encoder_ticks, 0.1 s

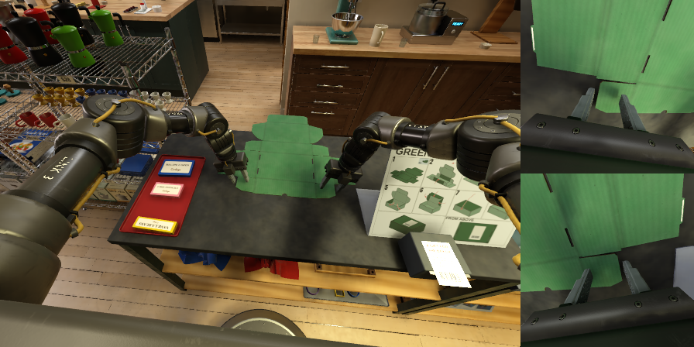R joints 86 21 -119 67 -52 15 -39, 617 -210 23, 0 19 -98, -1 -98 -19, 55. L joints 84 15 -113 62 -53 15 -39, 621 136 23, 0 -26 -97, -1 -96 26, 45. Torso joints 764. Base. Camera 127 9 655, 64 6 -77, 10 -100 0
3030,2290,696,2807,1455,2220,1600,55,2998,2220,759,2759,1444,2223,1608,45,764,0,0,2048

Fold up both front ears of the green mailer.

3029,2281,699,2808,1452,2215,1609,55,2997,2211,760,2753,1443,2221,1613,45,764,0,0,2048
